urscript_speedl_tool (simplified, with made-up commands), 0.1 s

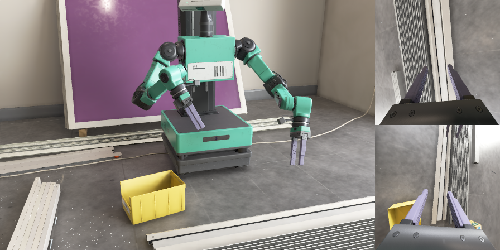R 40 424 1262, 50 83 -25, 22 -41 -89, 50. L 417 564 1218, -16 88 -44, -22 41 89, 51. Camera 791, -1 31 95, 100 2 0

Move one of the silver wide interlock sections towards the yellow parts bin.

right: speedl(in_tool([-0.030, -0.037, 0.072, 0.00, 0.00, 0.00]), a=5)
right: rq_move(96)
left: speedl(in_tool([-0.024, 0.037, 0.079, 0.00, 0.00, 0.00]), a=5)
left: rq_move(92)
